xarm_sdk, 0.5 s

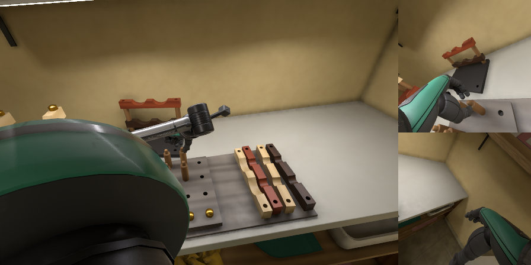R 464 -93 333, 0 0 -100, 100 0 0, 96, tips 15 -12 123, 21 106 124, 4 106 125, -13 107 122, -28 104 102. L 299 534 116, -2 19 -98, 5 -98 -19, 22, tips 15 -29 125, 24 -65 126, 7 -66 126, -10 -40 66, -21 -39 59. Base. Head 56 33. Camera 83 74 520, 44 69 -57, 82 -57 -6
right.set_servo_cartesian([464.2, -92.5, 332.9, -179.9, -0.1, 90.0])
right.set_gripper_position(850)
right.move_thumb(14.9, -12.0, 123.1)
right.move_index(21.1, 105.6, 124.2)
right.move_middle(3.9, 106.3, 125.3)
right.move_ring(-12.6, 106.7, 121.6)
right.move_little(-28.2, 104.4, 102.2)
left.set_servo_cartesian([298.6, 534.2, 116.1, -169.3, 0.3, 2.9])
left.set_gripper_position(192)
left.move_thumb(15.2, -28.9, 124.5)
left.move_index(23.9, -64.8, 125.7)
left.move_middle(6.5, -66.4, 125.7)
left.move_ring(-10.1, -40.3, 65.9)
left.move_little(-21.0, -38.7, 59.3)
base.move(0.0, 0.0, 0.0)
head.move(55.5, 32.6)

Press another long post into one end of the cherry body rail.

right.set_servo_cartesian([464.4, -92.4, 332.9, -179.9, -0.1, 90.0])
left.set_servo_cartesian([298.6, 534.1, 107.3, -169.3, 0.3, 2.9])
left.set_gripper_position(22)
left.move_thumb(15.3, -37.7, 124.6)
left.move_index(24.0, -53.3, 125.8)
left.move_middle(6.4, -54.7, 125.8)
left.move_ring(-10.1, -40.3, 66.1)
left.move_little(-21.5, -38.7, 58.8)
